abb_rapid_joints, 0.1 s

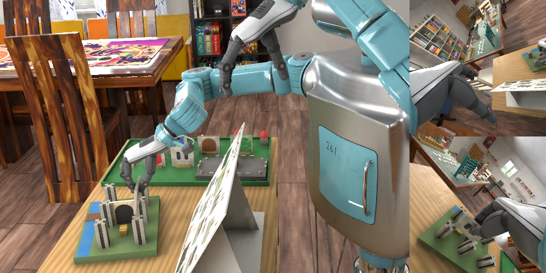R joints 89 47 -81 113 36 -91 85, 576 -240 152, 18 -8 -98, 91 -36 20, 2, tips 17 38 125, 21 56 126, 4 55 125. L joints 132 24 -64 94 88 -115 69, 433 99 474, 0 0 -100, -100 0 0, 96, tips 15 12 123, 21 -106 124, 4 -106 125. Torso joints 279. Base. Camera 859 812 734, -38 -84 -40, -89 44 -8
T_ROB_R: MoveAbsJ [88.7,46.7,-80.8,112.8,36.0,-91.2,84.5], vmax, fine, tool0;
T_ROB_R: g_MoveTo 1.9;
T_ROB_R: Set_thumb [16.5,38.3,124.8];
T_ROB_R: Set_index [21.3,55.8,125.9];
T_ROB_R: Set_middle [4.5,54.7,125.4];
T_ROB_L: MoveAbsJ [131.8,23.8,-63.6,94.0,88.2,-115.1,68.9], vmax, fine, tool0;
T_ROB_L: g_MoveTo 96.0;
T_ROB_L: Set_thumb [15.2,12.0,123.1];
T_ROB_L: Set_index [21.2,-105.7,124.2];
T_ROB_L: Set_middle [4.1,-106.2,125.3];
Set_torso [279.4];
Set_base [0.0,0.0,0.0];

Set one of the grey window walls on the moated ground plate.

T_ROB_R: MoveAbsJ [88.6,47.1,-80.7,113.0,36.0,-90.6,84.1], vmax, fine, tool0;
T_ROB_R: g_MoveTo 0.0;
T_ROB_R: Set_thumb [17.8,51.2,120.7];
T_ROB_R: Set_index [20.4,47.0,122.0];
T_ROB_R: Set_middle [4.5,49.8,122.5];
Set_base [-0.1,-0.2,0.0];
